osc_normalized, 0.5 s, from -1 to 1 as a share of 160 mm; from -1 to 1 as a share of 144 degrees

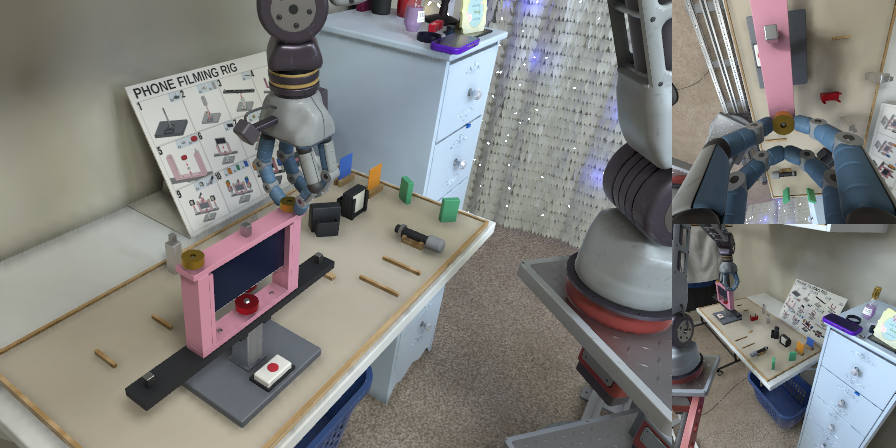R 775 -116 1069, -9 -6 -99, 55 -84 0, 18, tips 17 -17 147, 18 17 146, -18 6 143, -18 -5 143. Base. Camera 940 519 1429, -28 -80 -52, -96 28 7

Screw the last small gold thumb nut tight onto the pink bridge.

[-0.008, 0.011, 0.001, 0.000, 0.000, -0.069, 0.95, 0.000, 0.000, 0.000, -0.003, -0.001, 0.006, 0.000, 0.000, 0.000, 0.000, 0.000, 0.000, 0.000, 0.000, 0.000]
